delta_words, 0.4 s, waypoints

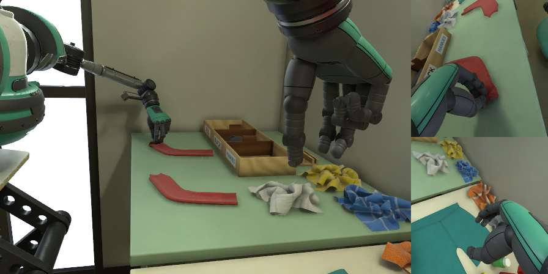R 122 99 339, -1 100 0, 78 0 63, 49, tips 15 15 125, 23 79 126, 6 79 126, -10 40 66, -22 39 59. L -177 357 1232, 3 100 -4, -59 4 81, 0, tips 16 -43 122, 24 -55 124, 6 -53 123, -10 -43 56, -22 -42 51. Base. Camera 377, 1 26 97, 100 -4 0

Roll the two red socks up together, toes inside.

R right 0t500500500m500500500r500500500l500499499 L right 4 up 21 near 4 tipaway 2 tipleft 2 open 1t501485493i499508497m500506497r500500500l500500500 B500500500
